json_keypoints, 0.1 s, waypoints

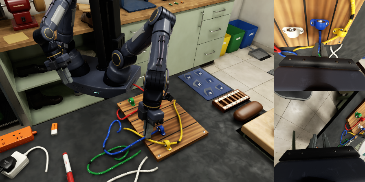R 358 43 970, 12 40 -91, -16 91 38, 20. L 476 479 904, 31 -1 -95, 62 76 20, 7. Camera 979 638 1558, -72 -28 -64, -36 93 -1
{"right": {"points": [344.0, -4.6, 1079.4, 361.2, 25.5, 962.8, 354.7, 61.5, 977.8]}, "left": {"points": [438.7, 480.2, 1017.6, 484.0, 489.4, 906.1, 467.6, 469.2, 900.9]}}

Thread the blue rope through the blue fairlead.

{"right": {"points": [344.3, -4.5, 1079.7, 360.3, 25.6, 963.0, 354.2, 61.6, 978.1]}, "left": {"points": [423.8, 492.9, 1015.0, 468.0, 499.1, 903.2, 455.5, 483.7, 899.2]}}
